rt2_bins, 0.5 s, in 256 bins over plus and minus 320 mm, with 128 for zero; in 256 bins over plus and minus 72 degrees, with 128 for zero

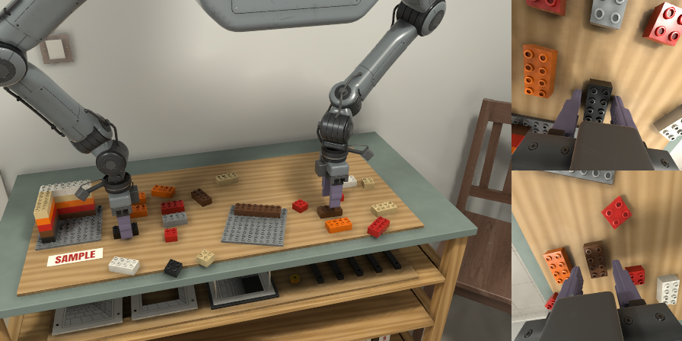R 138 -198 65, 0 0 -100, 100 -5 0, 47. L 207 350 29, 0 0 -100, -100 -3 0, 47. Base. Camera -861 287 787, 83 -23 -50, -27 -96 -1

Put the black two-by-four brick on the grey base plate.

0 128 128 128 128 128 128 129 128 128 128 129 128 129 254 128 128 128
